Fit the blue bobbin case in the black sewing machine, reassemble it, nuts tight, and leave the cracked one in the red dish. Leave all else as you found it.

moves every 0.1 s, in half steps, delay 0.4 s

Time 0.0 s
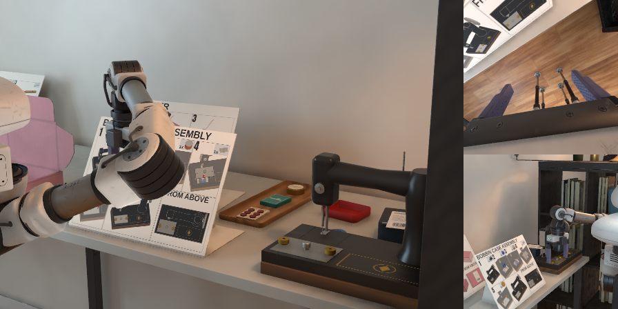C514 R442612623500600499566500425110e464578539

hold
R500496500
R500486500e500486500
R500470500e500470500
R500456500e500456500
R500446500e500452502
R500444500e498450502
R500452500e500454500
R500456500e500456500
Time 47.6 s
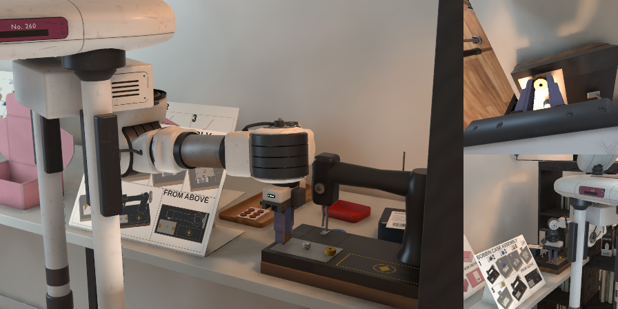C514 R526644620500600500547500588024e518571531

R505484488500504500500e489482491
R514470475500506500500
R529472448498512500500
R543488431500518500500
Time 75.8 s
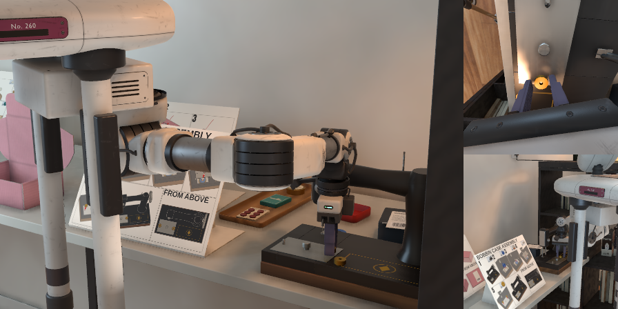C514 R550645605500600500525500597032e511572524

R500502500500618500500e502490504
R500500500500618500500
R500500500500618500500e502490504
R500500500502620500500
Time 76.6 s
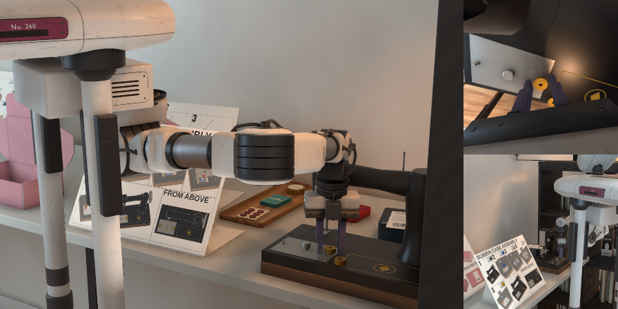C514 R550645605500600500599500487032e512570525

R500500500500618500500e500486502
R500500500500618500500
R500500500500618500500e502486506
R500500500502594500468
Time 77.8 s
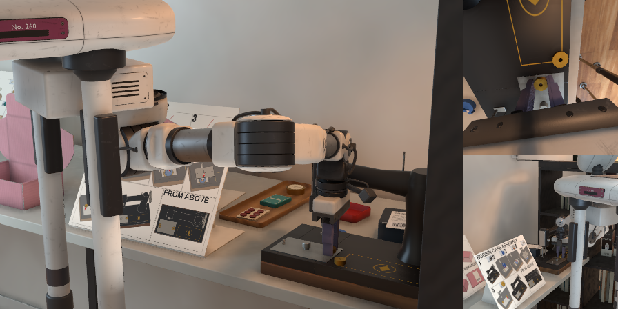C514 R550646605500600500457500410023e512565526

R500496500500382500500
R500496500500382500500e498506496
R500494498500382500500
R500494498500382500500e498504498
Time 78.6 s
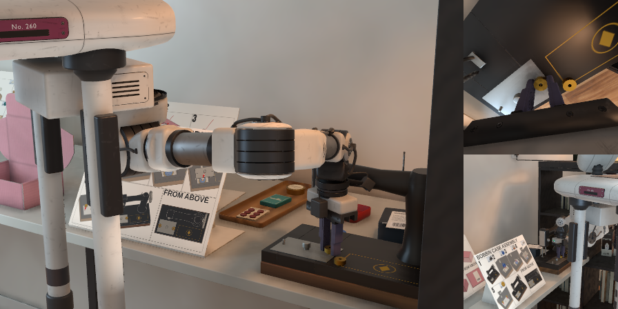C514 R550645605500600500564500423023e511568525

R500494498500382500500e500506500
R500494498500382500500
R500496498500382500500e500502500
R500496498498382498500
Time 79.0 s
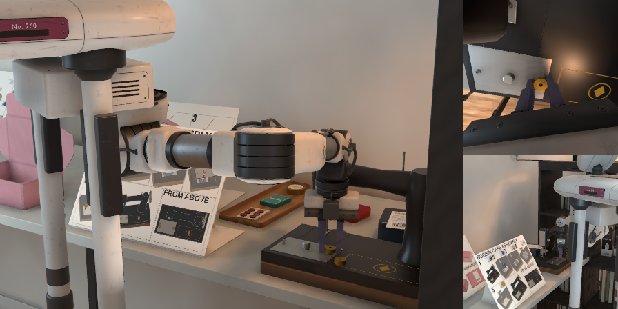C514 R550645605500600500600500495023e511570525

R500496498498382498500e500502500
R500496498500406500500
R500496498500450500500
hold
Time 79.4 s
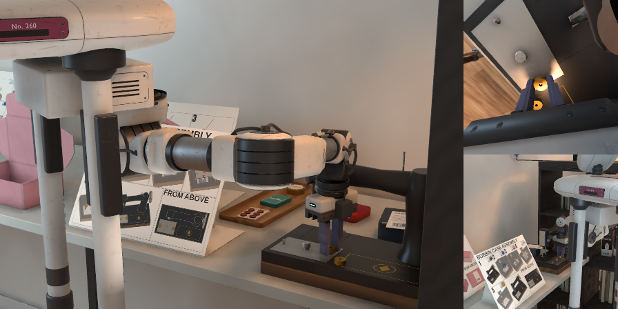C514 R550645605499600501571500570023e511572524

hold
R500496498500500500510
R500496498500500500509
hold
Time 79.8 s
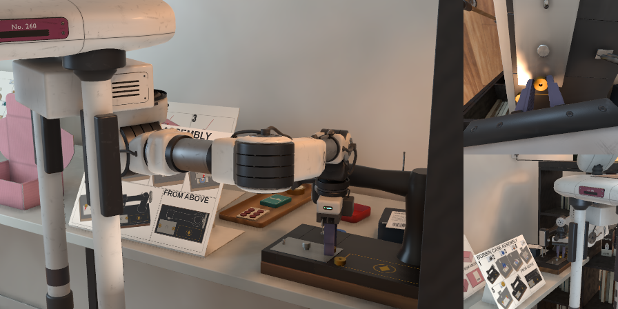C514 R550645605500600500526500597023e511573524

hold
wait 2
R500500502500508500500
R500502502500546500500e500492500
R500502500500588500500
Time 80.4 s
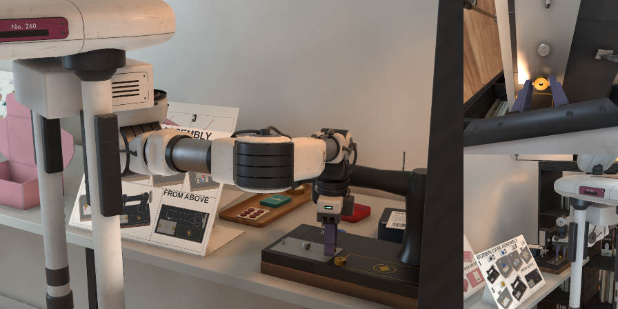C514 R550645605500600500525500597032e511573524

R500502500500614500500
R500502500500618500500e502492504
R500502500500618500500
R500502500500618500500e502490504
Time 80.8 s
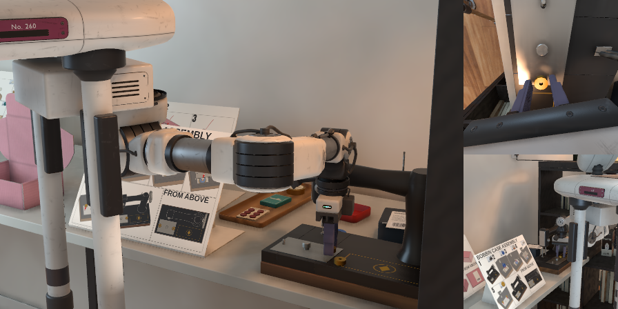C514 R550645605500600500537500593032e511572524

R500500500500620500500
R500500500500620500500e500492500
R500500500502618500500e500492502
R500500500502618500500
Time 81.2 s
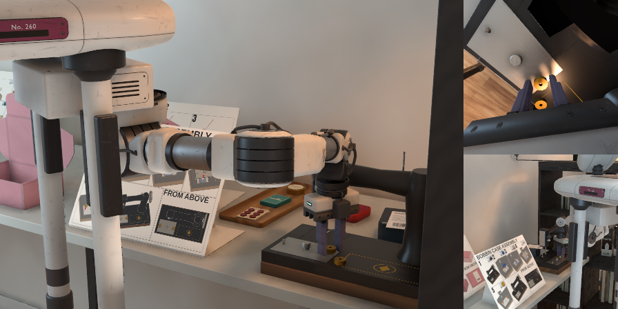C514 R550645605500600500592500538032e511571524

R500500500502618500500e498490500
R500500500500618500500
R500500500500618500500e502490504
R500500500500618500500e500488502
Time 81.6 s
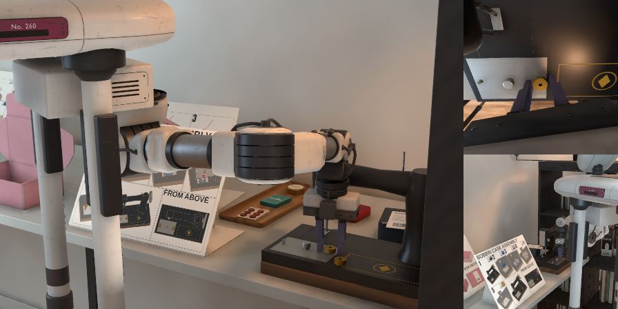C514 R550645605500600500590500457032e512569525

R500500500502618500500
R500500500502612500468e500488504
R500500500500574500500
R500498500500530500500
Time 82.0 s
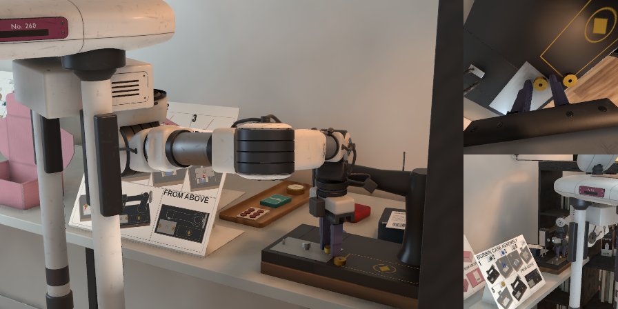C514 R550645605500600500530500405032e512568525

hold
hold
hold
R500500500500492500500
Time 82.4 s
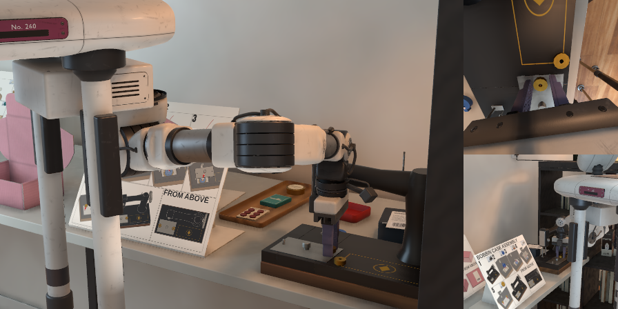C514 R550645605500600500459500409032e512565526

R500498500500454500500
R500498500500412500500e498508496
R500496500500386500500
R500496500500382500500e498508496
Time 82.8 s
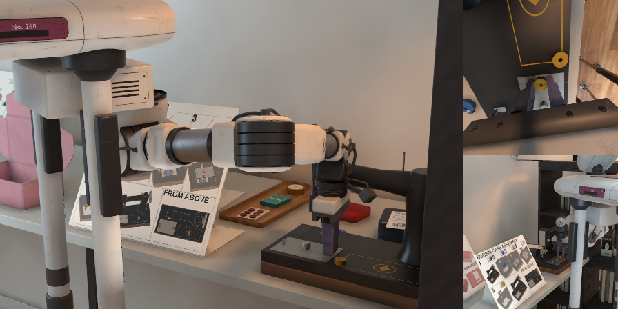C514 R550645605500600500458500409023e512565526

R500494498500382500500
R500494498498382500500e500504498
R500494498498382500500
R500494498498382500500e502502502
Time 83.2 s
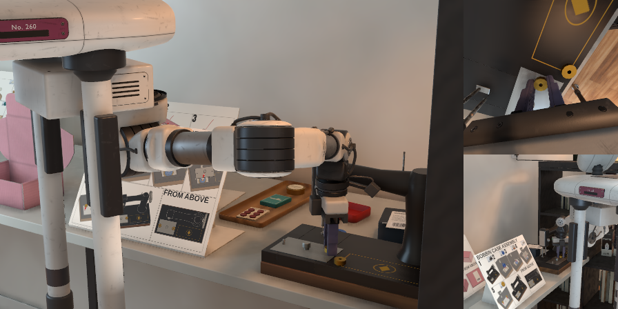C514 R550645605500600500517500402023e511567525

R500494498500382500500
R500494498500380500500e498502498
R500494498500380498500
R500494498498382498500e500500500
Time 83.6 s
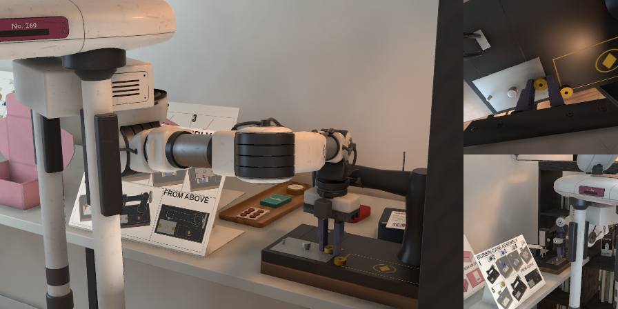C514 R550645605500600500584500446023e512569525

R500494498498382498500
R500494498498382500500e502500502
R500494498500382500500
R500494498500388500500e498500498
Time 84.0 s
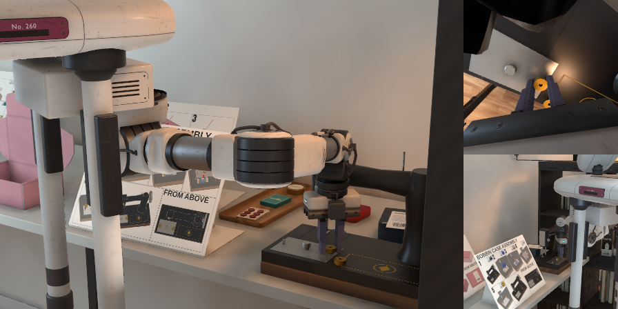C514 R550645605500600501593500536023e511572524

R500496498500426498500
hold
hold
R500496498500500500500
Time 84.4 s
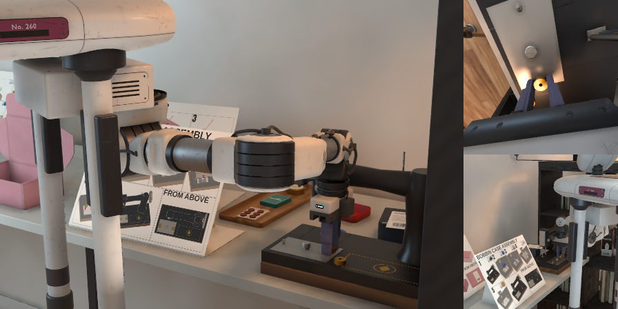C514 R550645605499600500538500592023e511573524

hold
hold
R500496498500502500510
R500496498500502500509
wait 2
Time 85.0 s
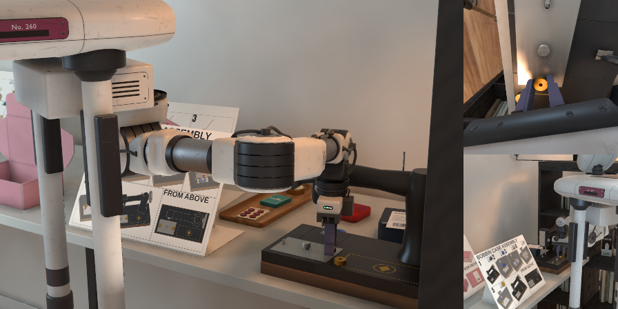C514 R550645605500600500525500597023e511573524

hold
R500500502
R500500502500524500500
R500500500500568500500e500498500
R500502500500604500500
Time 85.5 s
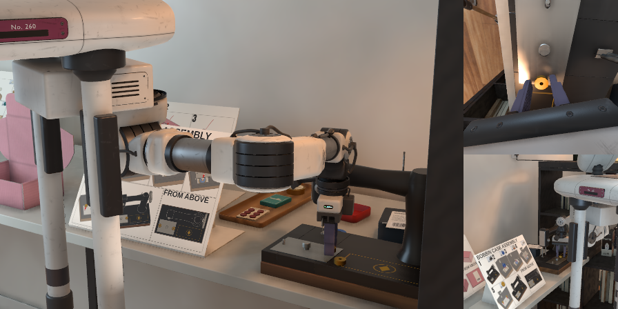C514 R550645604500600500526500597032e511573524

R500502500500618500500e500494500
R500504500500618500500e502490504
R500502500500618500500
R500502500500618500500e502492504
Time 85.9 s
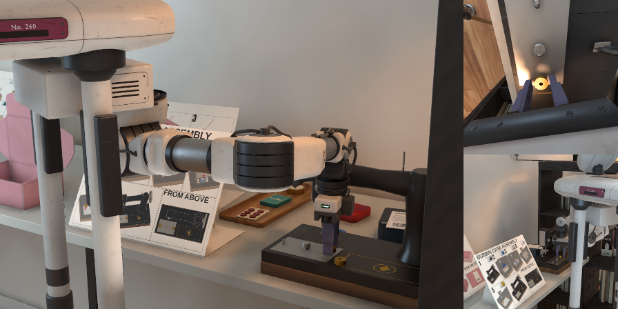C514 R550645605500600500544500590032e511573524

R500500500500618500500
R500500500500618500500e502490504
R500500500502620500500
R500498500502620500500e498490500
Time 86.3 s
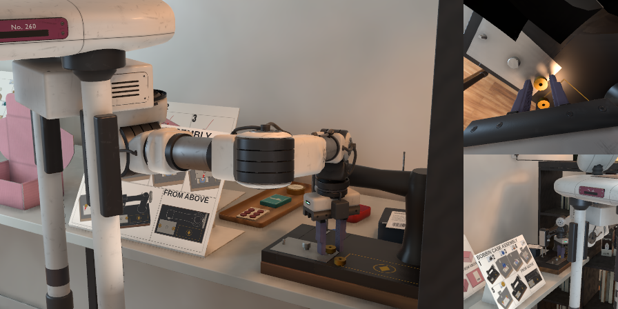C514 R550645605500600500596500528032e511571524

R500500500502618500500
R500500500500618500500e502488504
R500502500500618500500
R500500500500618500500e502486506
